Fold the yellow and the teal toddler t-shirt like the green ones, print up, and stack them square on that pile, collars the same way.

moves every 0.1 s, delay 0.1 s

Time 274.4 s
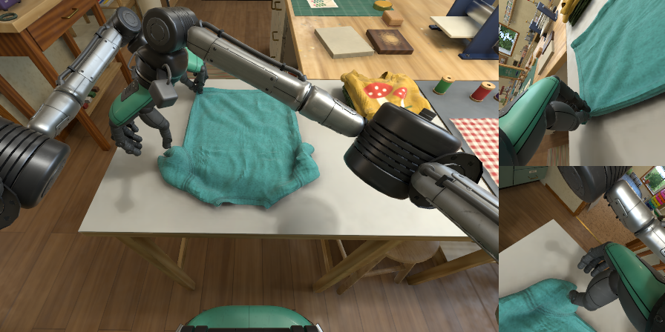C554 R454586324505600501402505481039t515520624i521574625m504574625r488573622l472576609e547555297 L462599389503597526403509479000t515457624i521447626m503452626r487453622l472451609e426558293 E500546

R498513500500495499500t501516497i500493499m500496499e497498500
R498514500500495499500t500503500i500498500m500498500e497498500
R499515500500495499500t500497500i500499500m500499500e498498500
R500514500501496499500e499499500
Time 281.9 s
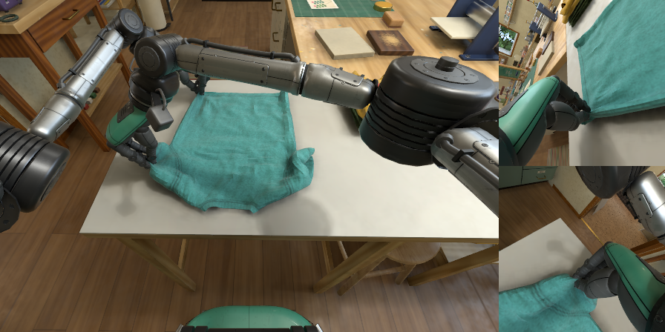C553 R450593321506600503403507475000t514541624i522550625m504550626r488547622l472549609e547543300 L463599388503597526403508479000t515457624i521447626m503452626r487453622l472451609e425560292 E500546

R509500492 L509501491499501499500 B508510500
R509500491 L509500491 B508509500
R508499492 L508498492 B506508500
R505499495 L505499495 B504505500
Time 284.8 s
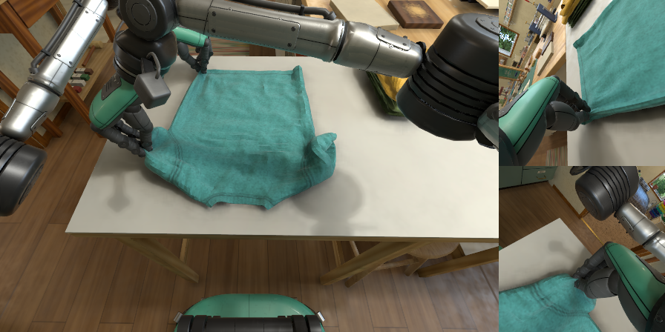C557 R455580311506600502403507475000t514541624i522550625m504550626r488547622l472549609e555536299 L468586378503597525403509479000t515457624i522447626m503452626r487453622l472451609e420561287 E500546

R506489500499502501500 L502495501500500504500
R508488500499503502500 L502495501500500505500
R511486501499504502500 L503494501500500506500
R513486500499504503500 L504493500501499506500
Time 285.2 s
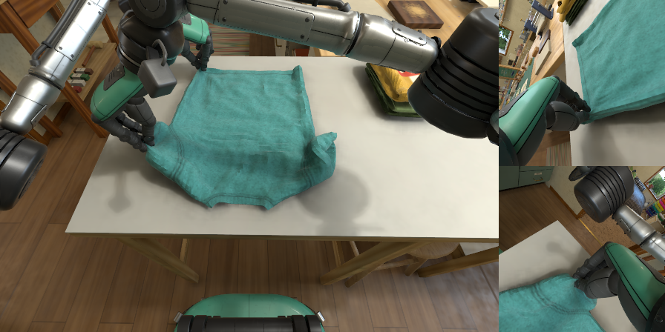C557 R458575311504600501403505478000t514541624i522550625m504550626r488547622l472549609e558536299 L469584378498597525402503479000t515457624i522447626m503452626r487453622l472451609e420559288 E500546

R515487500499503504500 L506492500500500508500
R517488500499503505500 L507493499500500510500
R518489500498503505500 L509493499500500510500
R519491499498503506500 L510495499500500510500
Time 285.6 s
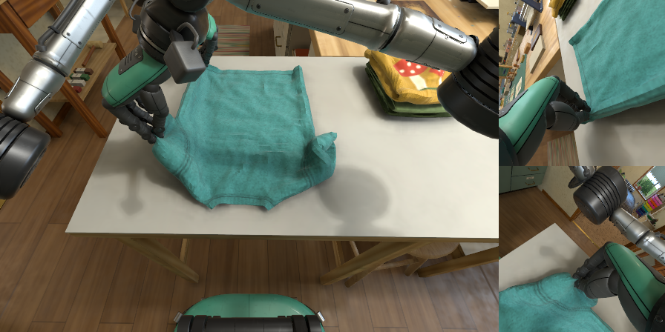C557 R464570311498600500401498483000t514541624i522550625m504550626r488547622l472549609e566535298 L471581378486596525403491479000t515457624i522447626m503452626r487453622l472451609e423555290 E500546

R519493499499503506500 L510496499500500510500
R520495499499503506500e528504492 L510497499500501510500
R520496500499503506500e527504491 L512498499500501510500
R521497500499503506500e527506490 L512497500500500510500
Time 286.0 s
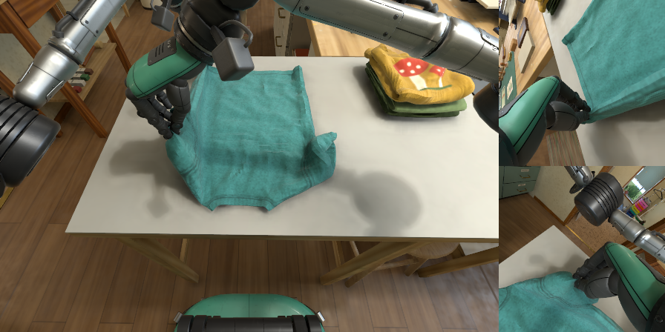C557 R472568311490599499401490487000t514541624i522550625m504550626r488547622l472549609e577538296 L474580378473593525405478480000t515457624i522447626m503452626r487453622l472451609e427552293 E500546

R521498500499502506500e527508489 L512498500500500509500
R521499499499502507500 L512499500500501509500
R520500499499503507500 L511500500500501509500
R520501499499503506500 L511501499501501509500
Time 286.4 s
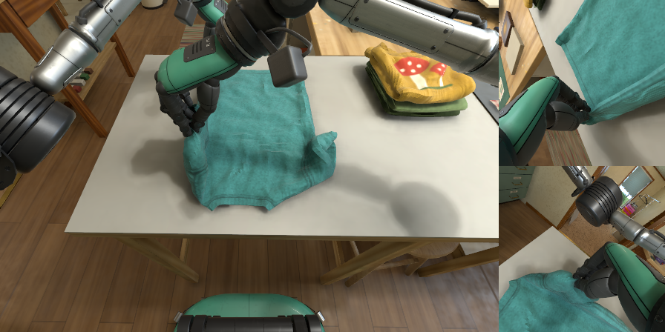C557 R480566311480598498402480491000t514541624i522550625m504550626r488547622l472549609e588540291 L479579378461589524408465481000t514457624i522447626m503452626r487453622l472451609e433548295 E500546

R520503500499503506500 L511502499501501509500
R520505500499503507500 L511503499500501509500
R520507499499502507500 L510504500500501508500
R520507499500502506500 L509504500500500508500
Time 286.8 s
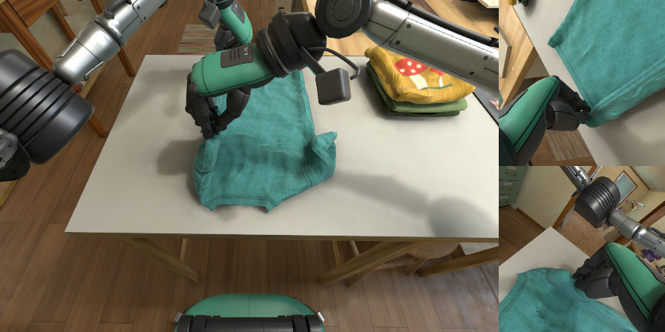C557 R488568311471596499404471496000t514541624i522550625m504550626r488547622l472549609e598544285 L483580378451583525413454481000t514456624i522447626m503452626r487453622l472451609e440545297 E500546

R518509499500502506500 L509504500500500507500
R517510500500502507500 L508505499500501507500
R517513500499502507500 L507505500500501507500
R516514500499502507500 L506505500500501507500
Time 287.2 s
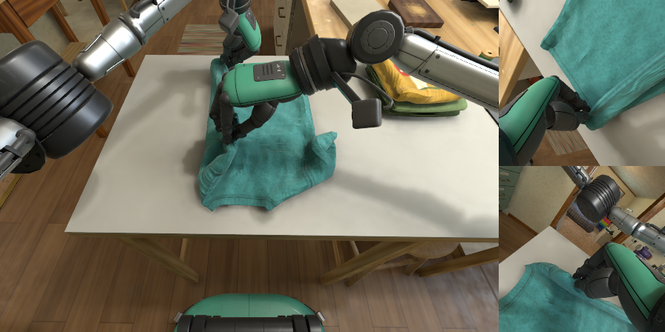C557 R495572311462593500407462498000t514541624i522550625m504550626r488547622l472549609e606549276 L486582378443578525418445482000t514456624i522447626m503452626r487453622l472451609e446543298 E500546

R514515499500502506500 L506504500499500506500
R512515499500502506500e512505482 L505505500499500505500t507460475
R510514499500502505500 L504504500499500504500
R509514499500502504500 L503503500500500503500e508494500
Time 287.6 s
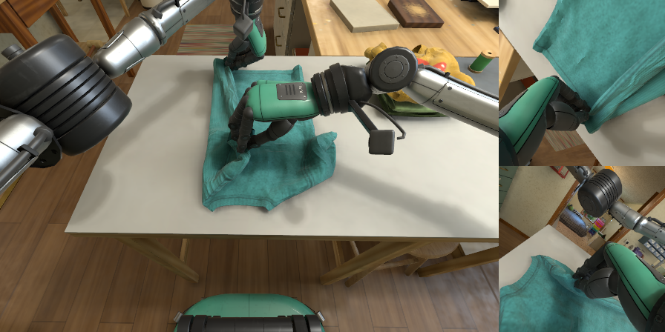C557 R500578311454589501411454501000t514541624i522549625m504550626r488547622l472549609e612553268 L488584378436573524423439483000t514456624i522447626m503452626r487453622l472451609e453542298 E500546

R506512499500502503500 L502503500500500503500e505494500
R504509500500501503500 L501502500e503495501
R502504500
L500499500500500500500
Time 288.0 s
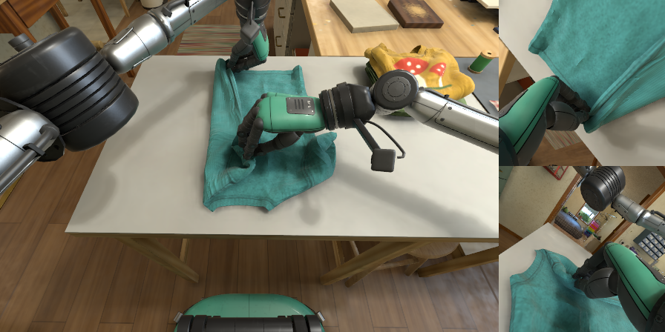C557 R502582310450587502413450502000t514541624i522549625m504550626r488547622l472549609e614555264 L489585378434571524425436484000t514456624i522447626m503452626r487453622l472451609e455539298 E500546

R500500499
hold
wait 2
R498498500
R497495500
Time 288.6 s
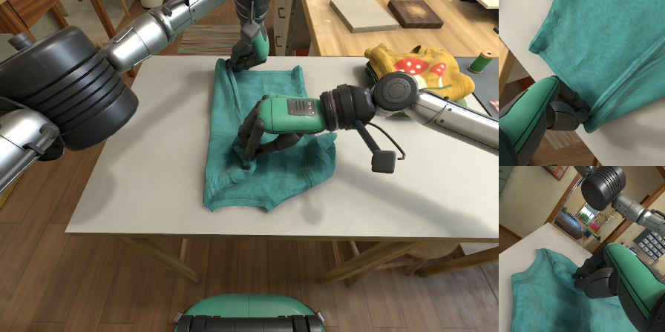C557 R502583310450587501413450502000t514541624i522549625m504550626r488547622l472549609e614555263 L489585378434571524425436484000t514456624i522447626m503452626r487453622l472451609e455539298 E500546

R495493500500499499500
R493491500500499498500
R491491500500498498500
R490491500
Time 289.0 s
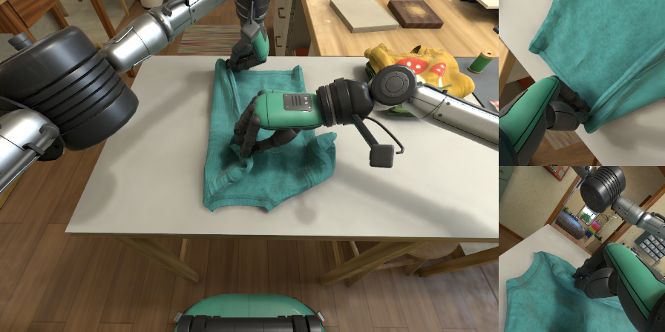C557 R500580311451587501413451502000t514541624i522549625m504550626r488547622l472549609e613554266 L489585378434571524425436484000t514456624i522447626m503452626r487453622l472451609e455539298 E500546

R489493500500499499500
R488494500500499499500
R487495499
R487497499
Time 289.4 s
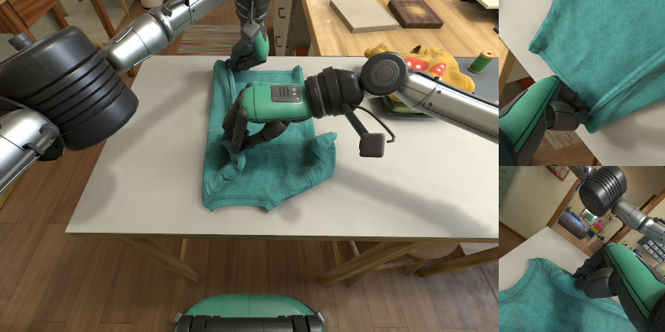C557 R496577311453588500412453500000t514541624i522549625m504550626r488547622l472549609e610554270 L489585378434571524425436484000t514456624i522447626m503452626r487453622l472451609e455539298 E500546

R492501499500501502500
R499505499500502504500
R504510498500503505500
R506513498500503505500
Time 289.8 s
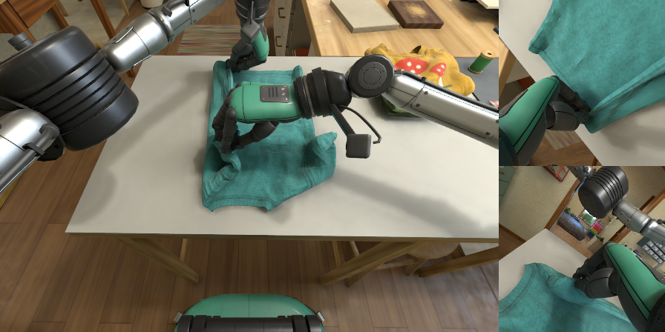C557 R493578310451587500413451501000t514541624i522549625m504550626r488547622l472549609e609555271 L489585378434571524425436484000t514456624i522447626m503452626r487453622l472451609e456539298 E500546

R507512498500502505500
R507509499500500504500
R506506499
R504505499500500501500
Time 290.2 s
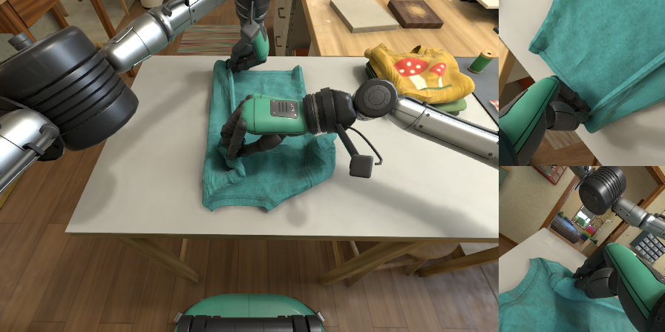C557 R495582310445584502416445503000t514541624i522549625m504550626r488547622l472549609e611559266 L489585378434571524425436484000t514456624i522447626m503452626r487453622l472451609e455539298 E500546

R502502500500500501500
R501501500
hold
hold
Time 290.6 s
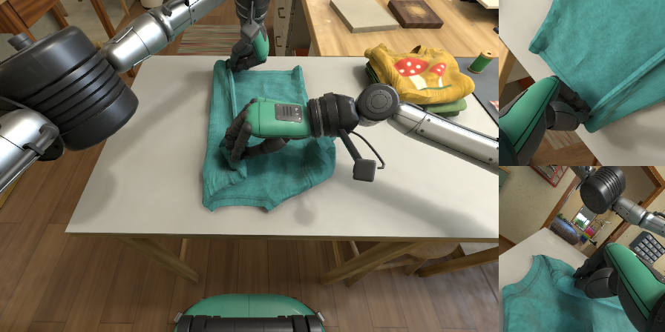C557 R496583310444583501417444502000t514541624i522549625m504550626r488547622l472549609e612560264 L489585378434571524425436484000t514456624i522447626m503452626r487453622l472451609e455539298 E500546

L502500500
R501501499 L504501500
L506500500e506494500
R501502500 L506500499e505493501
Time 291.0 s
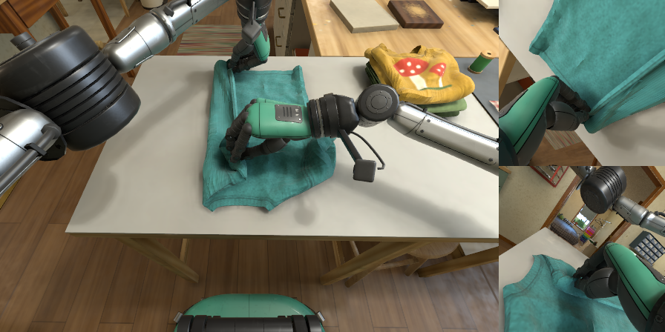C557 R496584310444583501417444502000t514541624i522549625m504550626r488547622l472549609e612560264 L489585378434571524425436484000t514456624i522447626m503452626r487453622l472451609e456539298 E500546

L504499499
hold
hold
hold
L500500500
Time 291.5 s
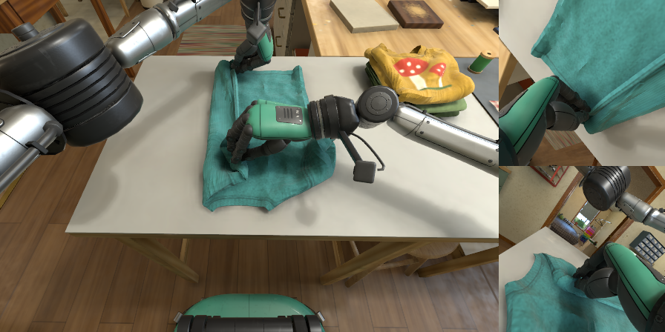C557 R497584310444583501417444503000t514541624i522549625m504550626r488547622l472549609e612560264 L491585378434571524425436484000t514456624i522447626m503452626r487453622l472451609e458537298 E500546

hold
R501499500500500499500t507538479i497478489m502488493r500502500l500502500 L501499500t506464479i497523489m502510494r500498500l500498500
R501497500500500497500t504519491i499494496m501500497r499508500l499505500 L501497499500500498500t503484491i499508496m501498497r500491501l499493500
R501496499500500496500t502494499i499512500m500514499r499518500l499516501 L502496499500500497500t501509500i499491499m501486500r498479502l499482501
R501497499500500495500t502485500i499518500m501516500r498518500l499519500e502489505 L502497499500500497500t501519501i499485499m501484500r499480501l500481500e493496502
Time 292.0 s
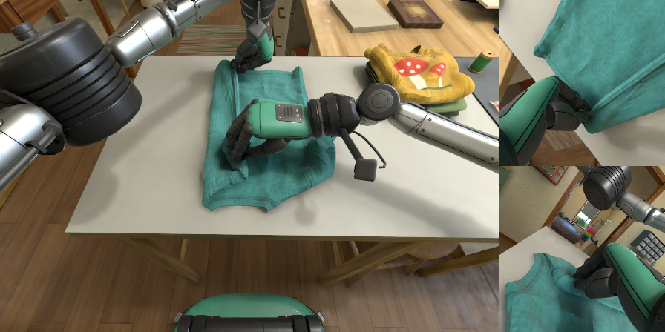C557 R497584310446584501416446502000t513541624i522551626m502551625r487551622l472552609e612559264 L492584378435572524424437483000t514456623i522446626m502449625r487448622l472447609e457537298 E500546

R502498500500500495500t502480501i499519500m502516500r501510500l500514500 L503497499501500497500t501522501i499484498m502484499r501488499
R503498500500500495500t501485501i500512500r501507500l501507499 L503497499501500497500t500515501i500489500m501490500r502495498l501493499
R502498499500500495500t500495500i500504500m501504500r501504500l501503499 L503497499501500496500t500505500i500497500m501496500
R501498499500500494500i500499500 L503498499501500496500
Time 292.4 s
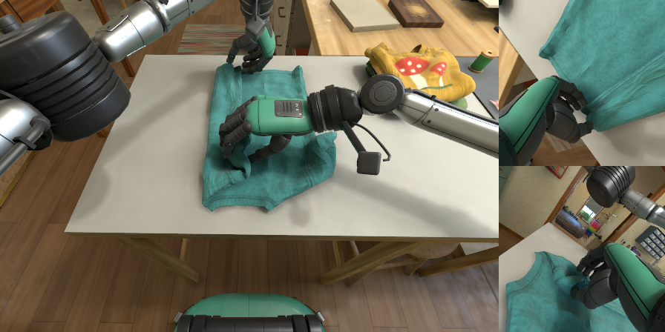C557 R498583309452588501412452503030t515524624i521570625m504569625r487566622l472569609e612555266 L493583377438574525422440483030t515476624i521430625m504431625r488432621l472430609e455536298 E500546

R501499500500500493500 L502498499501500495500t500499500
R502499500500500492500t500501500l500501500 L502499499500500495500
R503500500500500492500 L502499499500500495500
R503500500500500492500 L502499499501500495500
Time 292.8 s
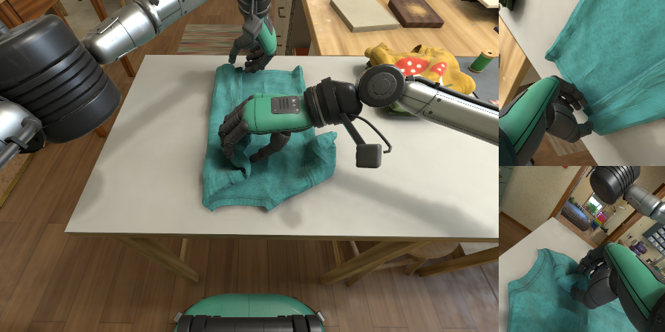C557 R499583309461592501408461503029t515525624i521568625m504569625r487569622l472570609e612552269 L494583377443578526418446482029t515475624i521431625m504432625r488431621l472429609e451537298 E500546

R503500500500500493500 L502498499501500495500
R502500501500500493500 L503499499501500495500
R502500501500500494500 L502499500501500496500
hold
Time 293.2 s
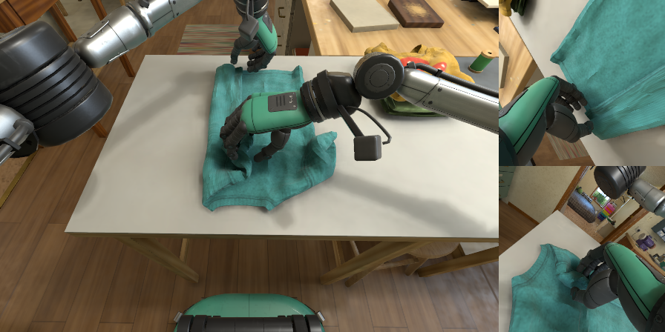C557 R501583310471596501404471503029t515525624i521568625m504569625r487569622l472571609e611550271 L495583377449581527414452481029t515475624i521431625m504432625r488431621l472429609e448538298 E500546

hold
hold
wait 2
R501493499500500498500t500497500i500503500m500503500r500504500l500504500 L499493499500500497500t500503500i500497500m500496500r500497500l500497500
R502485499500500496500t500496500i500504500m500504500 L499486499499499494500t500506500i500494500m500494500r500494500l500494500
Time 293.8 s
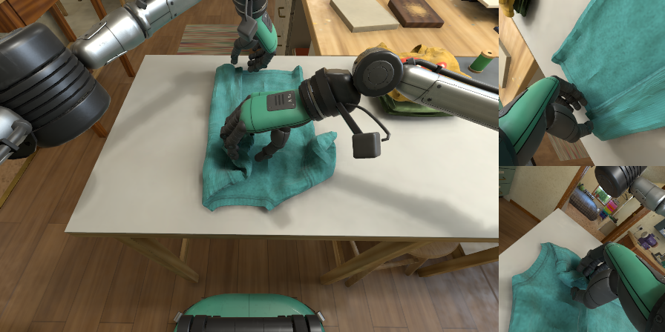C557 R501583310473596501404473503029t515525624i521568625m504569625r487569622l472571609e610549272 L496582377450582527414453481029t515475624i521431625m504432625r488431621l472429609e447539298 E500546

R503477500500500494500m500503500 L497478499499499490500t500505500
R504474501500500493500 L495475498499499488500
R509476504500501494500 L492478496498500488500
R514482508501501495500e503485500 L490483493497500490500
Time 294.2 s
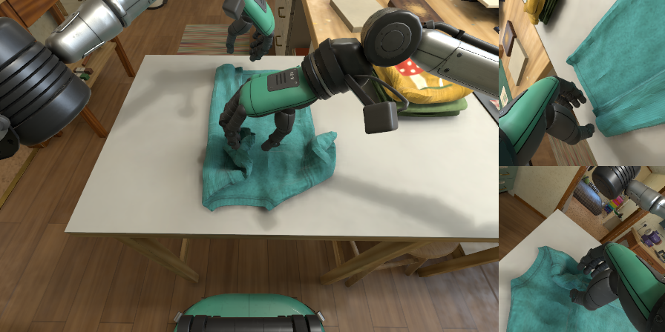C557 R503574310481598501402481503036t515521624i521572625m504572625r487573622l472574609e610545274 L495574377462589526408466480040t515480624i521426625m504426625r488425621l472423609e442538298 E500546

R522486514501502496500 L487488488496501492500
R528487519502502497500 L484489483495502493500
R534490523502502497500 L482491478495502494500
R536491527502502497500 L481492474495502494500
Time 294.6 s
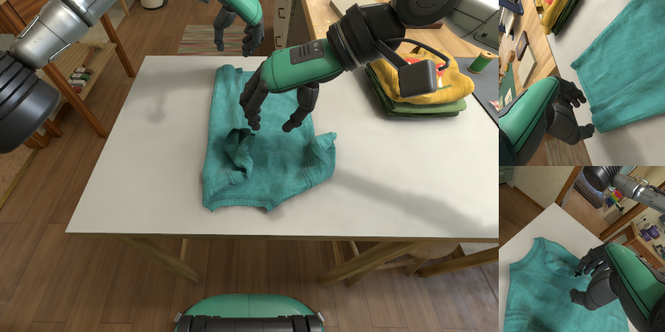C557 R513569317485599504401485505036t515521624i521572625m504572625r487573622l472575609e612541273 L489569371473594522404476484040t515480624i521425625m504426625r488425621l472423609e433540297 E500546

R537492529502502497500 L482493472495502494500
R536493530502503497500 L483494471495502494500e470508489
R532495530502503497500 L488495470495502494500e473507488
R527496529503502497500 L492497471495503494500
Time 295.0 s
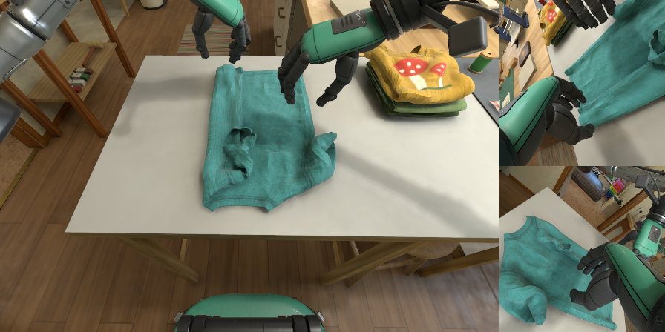C557 R528566328489599507401489508036t515521624i521572625m504572625r487573622l472575609e615539270 L483566360482597517402484488040t515480624i521425625m504426625r488425621l472423609e420544293 E500546

R520497527503502498500 L499498473495503495500
R514500526503502498500 L505498474495503496500
R508501529 L512498472495504498500
R504502533503501499500 L517498470495505499500
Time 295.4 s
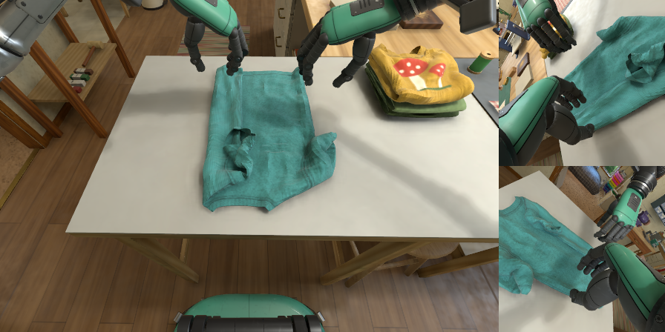C557 R536565340492599510401491510036t515521624i521572625m504572625r487573622l472575609e613539271 L483566349489599512401490493040t515480624i521425625m504426625r488425621l472423609e413547289 E500546

R500503537503501499500e483498519 L521500467495505499500
R498504539503502499500 L523500465495505499500
R496504538503502500500 L525499464495505499500
R496505536503501500500 L526499465495505499500
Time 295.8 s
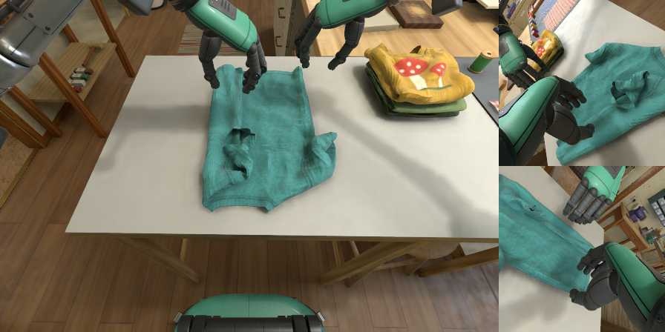C557 R536567355493599513401492512036t515521624i521572625m504572625r487573622l472575609e606538279 L492565335491599507400491501040t515480624i521425625m504426625r488425621l472423609e414550289 E500546

R496505531504501500500 L526499467495505499500
R495505526504502499500 L525499470495505499500
R495505520 L526500475497504499500
R496506515502501500500 L527501478499503499500e513500506
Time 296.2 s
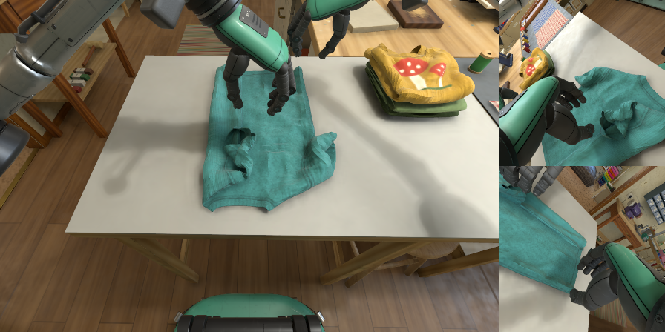C557 R534569368494598518401491513036t515521624i521572625m504572625r487573622l472575609e598539286 L503565322492600501401492508040t515480624i521425625m504426625r488425621l472423609e418552290 E500546

R497507512502500500500 L530503481500503500500e517499507
R497507511 L533503484500503500500e522499507
R497507510502500500500 L537505487500503500500e527500507
R497508509 L538506489500503499500
